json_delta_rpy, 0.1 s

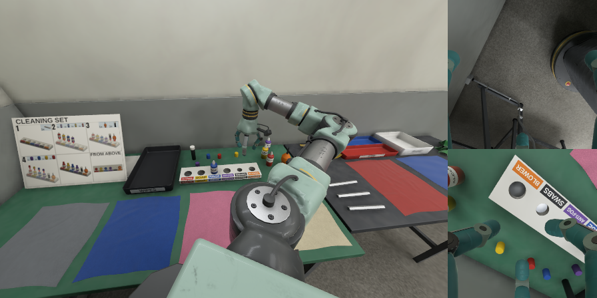R 158 -630 134, 0 0 -100, 82 57 0, 58, tips 0 -37 147, 32 19 147, -32 18 147. L 524 330 238, 0 0 -100, 0 -100 0, 142, tips 0 82 147, 71 -41 147, -71 -41 147. Base. Head -69 35. Camera 55 -83 521, 29 -76 -58, -93 -36 0

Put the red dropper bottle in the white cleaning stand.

{"right": {"position": {"x": -15.1, "y": -12.4, "z": -1.8}, "rotation": {"roll": -0.2, "pitch": 0.4, "yaw": 3.1}}}
